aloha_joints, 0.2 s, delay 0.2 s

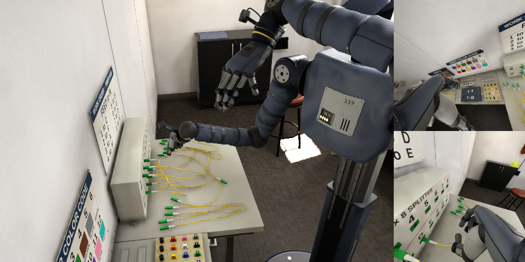R joints 4 17 21 101 -27 -94 103, 428 -561 1023, 38 -23 -90, -51 -86 0, 8, tips 18 31 106, 18 63 108, 6 44 74, -10 40 66, -21 39 59. L joints 129 6 -83 94 92 -97 88, 433 -86 1471, 0 0 -100, -100 0 0, 96, tips 15 12 123, 21 -106 124, 4 -106 125, -13 -107 122, -28 -104 102. Torso joints 911. Base. Camera 863 419 1787, -44 -73 -53, -84 54 -5
[2.243, 0.096, -1.455, 1.632, 1.606, -1.687, 1.541, 1.00, 0.015, 0.012, 0.123, 0.021, -0.106, 0.124, 0.004, -0.106, 0.125, -0.013, -0.107, 0.122, -0.028, -0.104, 0.102, 0.076, 0.297, 0.358, 1.762, -0.467, -1.637, 1.806, 0.08, 0.018, 0.031, 0.106, 0.018, 0.063, 0.108, 0.006, 0.044, 0.074, -0.010, 0.040, 0.066, -0.021, 0.039, 0.059, 0.911, 0.000, 0.000, 0.000]

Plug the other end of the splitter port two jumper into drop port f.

[2.243, 0.095, -1.455, 1.629, 1.606, -1.688, 1.538, 1.00, 0.015, 0.012, 0.123, 0.021, -0.106, 0.124, 0.004, -0.106, 0.125, -0.013, -0.107, 0.122, -0.028, -0.104, 0.102, 0.043, 0.415, 0.517, 1.602, -0.349, -1.493, 1.773, 0.08, 0.018, 0.030, 0.107, 0.018, 0.063, 0.108, 0.006, 0.044, 0.074, -0.010, 0.040, 0.066, -0.021, 0.039, 0.059, 0.911, 0.000, 0.000, 0.000]
